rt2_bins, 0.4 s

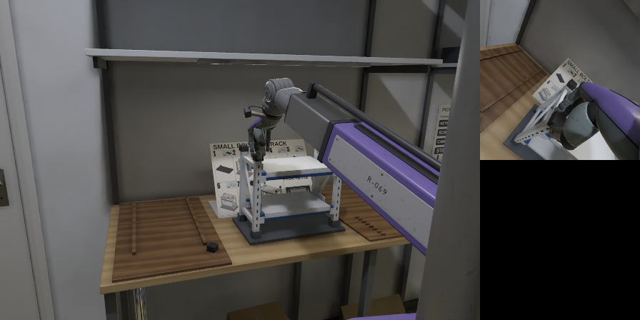R 710 230 297, 2 -2 -100, 97 24 2, 21, tips 15 29 122, 21 66 123, 3 65 123, -13 59 120, -28 61 107. Base. Camera -302 411 544, 96 -12 -25, -12 -99 1

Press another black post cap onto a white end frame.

0 127 128 121 128 128 128 238 128 128 128 128 128 128 128 128 128 128 128 128 128 128 128 128 128 128
